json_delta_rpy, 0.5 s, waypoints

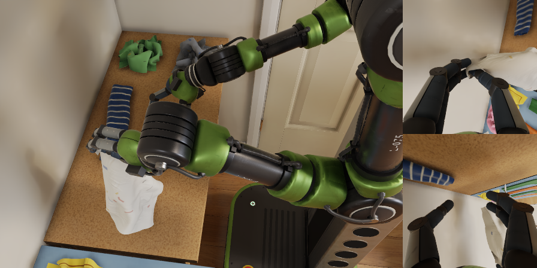R 434 -35 887, 47 60 -64, -79 61 0, 60, tips 0 -39 145, 12 37 147, -12 38 146. L 478 176 1102, 85 -30 -44, -47 -4 -88, 0, tips 0 5 147, 12 -6 147, -12 -6 148. Base. Camera 223 535 1697, 10 -56 -82, -99 -14 -3

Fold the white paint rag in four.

{"right": {"position": {"x": 0.4, "y": 0.1, "z": -0.1}, "grip": 0.48, "thumb": {"thumb_x": 0.0, "thumb_y": 0.1, "thumb_z": 0.0}, "index": {"index_x": 0.0, "index_y": 0.2, "index_z": 0.0}, "middle": {"middle_x": 0.0, "middle_y": -0.4, "middle_z": 0.0}}, "left": {"position": {"x": 0.8, "y": 0.0, "z": -1.5}, "thumb": {"thumb_x": 0.0, "thumb_y": -24.0, "thumb_z": -14.3}, "index": {"index_x": 0.0, "index_y": 18.3, "index_z": -9.3}, "middle": {"middle_x": 0.0, "middle_y": 20.6, "middle_z": -10.6}}, "base": {"forward": 0.3, "left": 0.2, "turn_left": 0.0}}
